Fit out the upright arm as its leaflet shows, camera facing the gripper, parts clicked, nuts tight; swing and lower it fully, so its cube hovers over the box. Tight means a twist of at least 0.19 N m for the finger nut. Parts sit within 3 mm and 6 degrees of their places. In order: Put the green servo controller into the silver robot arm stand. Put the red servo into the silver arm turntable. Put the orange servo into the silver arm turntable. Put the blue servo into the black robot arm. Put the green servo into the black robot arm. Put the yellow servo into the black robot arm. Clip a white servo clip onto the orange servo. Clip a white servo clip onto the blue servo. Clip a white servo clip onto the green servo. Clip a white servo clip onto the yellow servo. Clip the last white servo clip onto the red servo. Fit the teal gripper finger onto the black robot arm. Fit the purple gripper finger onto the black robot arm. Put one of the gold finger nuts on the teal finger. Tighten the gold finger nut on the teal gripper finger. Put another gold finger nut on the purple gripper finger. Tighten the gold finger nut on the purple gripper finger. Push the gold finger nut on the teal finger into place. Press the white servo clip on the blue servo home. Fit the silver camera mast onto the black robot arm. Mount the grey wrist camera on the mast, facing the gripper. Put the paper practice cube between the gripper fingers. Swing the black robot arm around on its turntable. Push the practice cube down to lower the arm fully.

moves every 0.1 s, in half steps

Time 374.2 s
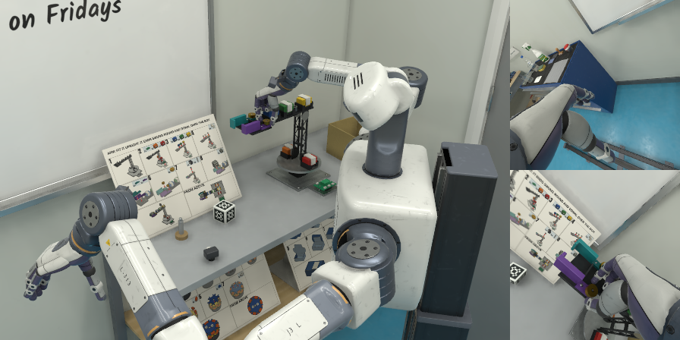C529 R506687668500600499423501564016t511526625i519568625m507545569r490541562l479541556e604645630 L408678452500600500598500480096t515512623i521394624m504394625r487393622l472396602e478669390

Rt484507500i514493500
Rt490508500i509492500
Rt499510499i502491499
Rt508512499i495488497
Rt511513498i493487496
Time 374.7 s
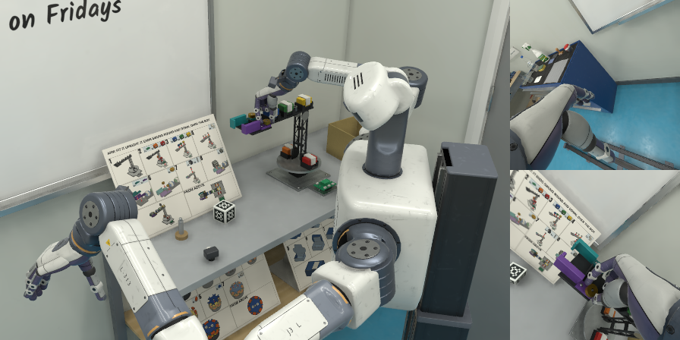C529 R506687668500600499423501564000t501536625i529558625m507545569r490541562l479541556e604645630 L408678452500600500598500480096t515512623i521394624m504394625r487393622l472396602e478669390

Rt511507500i494491498
Rt511507499i495492497
Rt511507499i495492497
Rt512508498i495492496
Rt512509497i494492496
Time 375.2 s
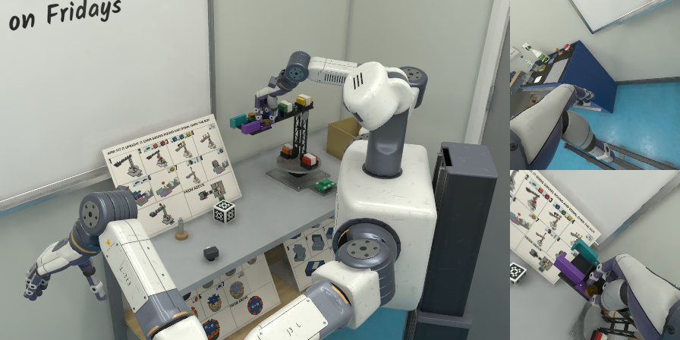C529 R506687668500600499423501564005t505533625i524560626m507545569r490541562l479541556e604645630 L408678452500600500598500480096t515512623i521394624m504394625r487393622l472396602e478669390

Rt513510497i494491496
Rt512511496i494490496
Rt512513496
hold
Rt504499500i498502500
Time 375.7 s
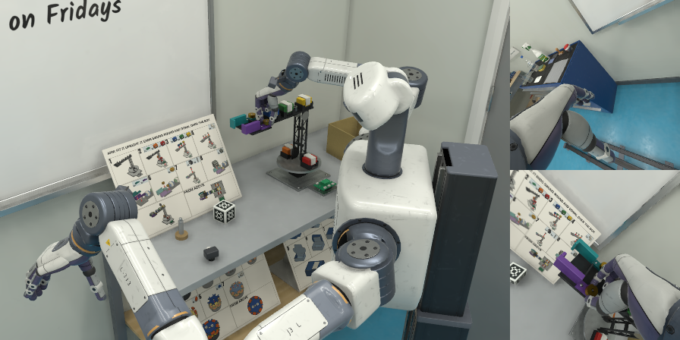C529 R506687668500600499423501564009t515530625i516563625m507545569r490541562l479541556e604645630 L408678452500600500598500480096t515512623i521394624m504394625r487393622l472396602e478669390

Rt501496499i498505500
Ri499505500
Rt495497500i504503500
Rt489501500i511499500
Rt484506500i514494500
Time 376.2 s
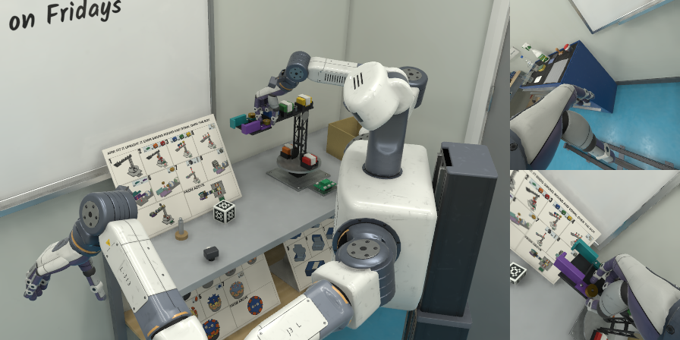C529 R506687668500600499423501564015t508526625i522567626m507545569r490541562l479541556e604645630 L408678452500600500598500480096t515512623i521394624m504394625r487393622l472396602e478669390

Rt486508500i512493500
Rt495509500i505492499
Rt505511500i498490498
Rt511513499i493487497
Rt512508500i494491498
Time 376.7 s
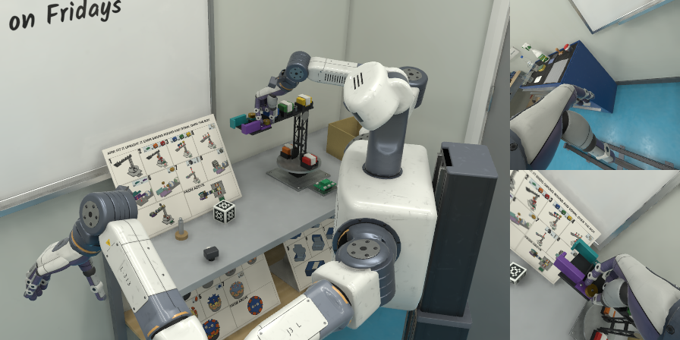C529 R506687668500600499423501564000t502536625i528558625m507545569r490541562l479541556e604645630 L408678452500600500598500480096t515512623i521394624m504394625r487393622l472396602e478669390

Rt511507499
Ri495492497
Rt511508498i494492496
Rt512509497i494492496
Rt513510497i494491496
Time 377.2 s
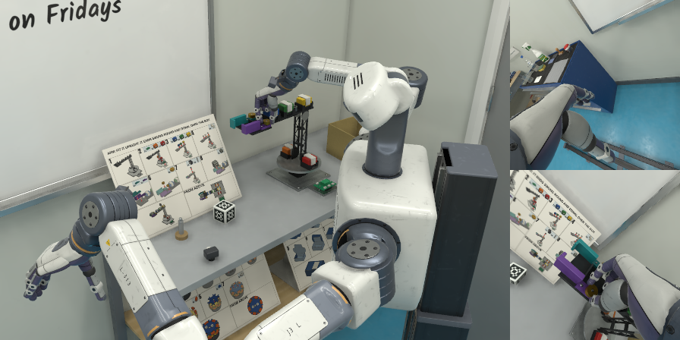C529 R506687668500600499423501564006t506532625i523561626m507545569r490541562l479541556e604645630 L408678452500600500598500480096t515512623i521394624m504394625r487393622l472396602e478669390

Rt513511496i494490496
Rt512512496i495490496
hold
Rt504500500i497501500
Rt502497500i498504500
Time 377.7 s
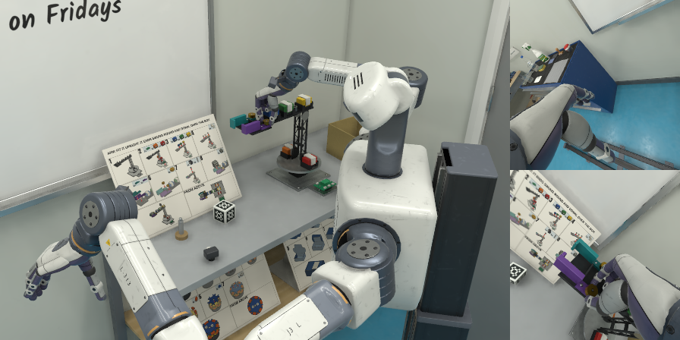C529 R506687668500600499423501564011t515529625i516564626m507545569r490541562l479541556e604645630 L408678452500600500598500480096t515512623i521394624m504394625r487393622l472396602e478669390

Rt501496500i498505500
Rt498497500i502504500
Rt491499500i508501500
Rt486504500i514496500
Rt485508500i514492500
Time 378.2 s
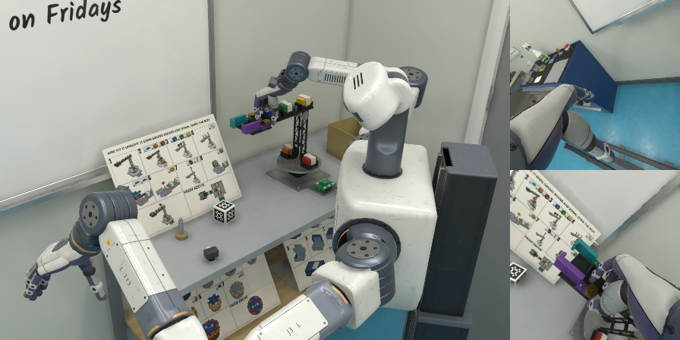C529 R506687668500600499423501564013t505527625i526566626m507545569r490541562l479541556e604645630 L408678452500600500598500480096t515512623i521394624m504394625r487393622l472396602e478669390

Rt492509499i508492499
Rt501511499i500490498
Rt509512499i494488497
Rt510512499i493488497
Rt511507500i494492498
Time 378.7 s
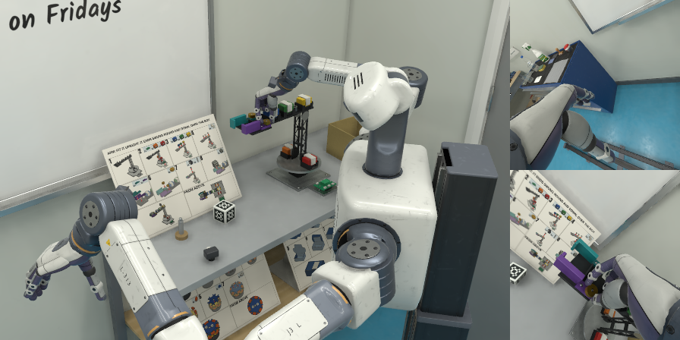C529 R506687668500600499423501564000t502536625i528557625m507545569r490541562l479541556e604645630 L408678452500600500598500480096t515512623i521394624m504394625r487393622l472396602e478669390

Rt511507499
Rt512507498i495492496
Rt512508498i494492496
Rt513509497i494492496
Rt513510497i494491496
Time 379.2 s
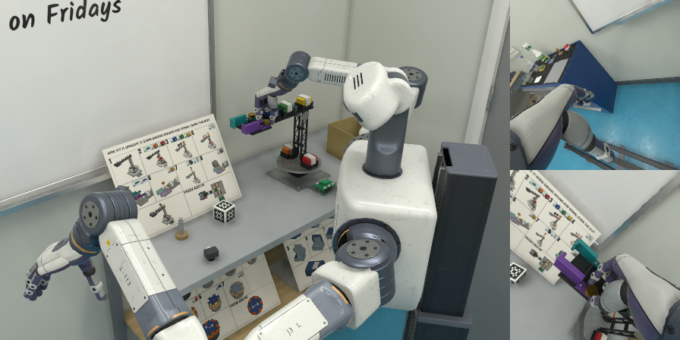C529 R506687668500600499423501564007t507532625i522561626m507545569r490541562l479541556e604645630 L408678452500600500598500480096t515512623i521394624m504394625r487393622l472396602e478669390

Ri495490496
Rt511513496i496489496
hold
Rt504498499i498503500
Rt502496499i499505500
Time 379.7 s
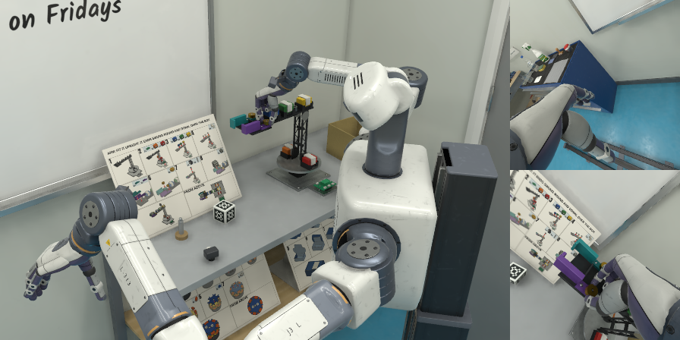C529 R506687668500600499423501564011t516529625i516564625m507545569r490541562l479541556e604645630 L408678452500600500598500480096t515512623i521394624m504394625r487393622l472396602e478669390

Rt500496500i500505500
Rt493498500i505503500
Rt487502500i511498500
Rt484507500i514494500
Rt489508500i511492500
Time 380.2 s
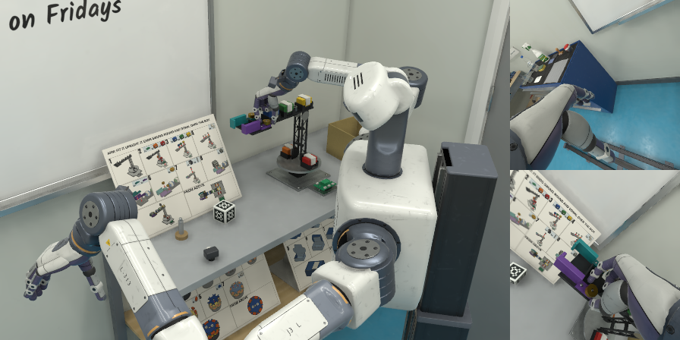C529 R506687668500600499423501564011t502529625i528564625m507545569r490541562l479541556e604645630 L408678452500600500598500480096t515512623i521394624m504394625r487393622l472396602e478669390

Rt497510500i503491499
Rt506512499i496489498
Rt510513499i493487497
Rt511507500i494491498
Rt511507499i495492497
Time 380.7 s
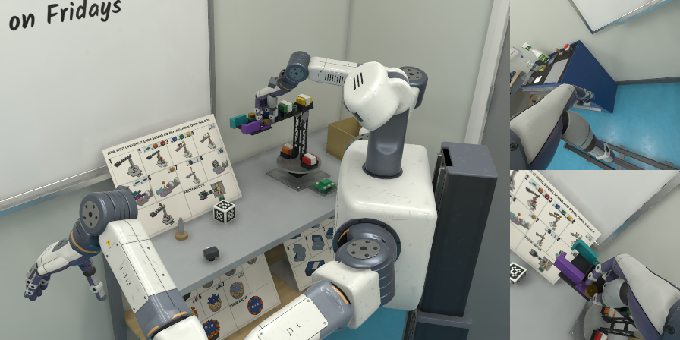C529 R506687668500600499423501564001t502536625i527558626m507545569r490541562l479541556e604645630 L408678452500600500598500480096t515512623i521394624m504394625r487393622l472396602e478669390

Ri495492496
Rt512508498i495492496
Rt512509497i494492496
Rt513510497i494491496
Rt513511496i494490496
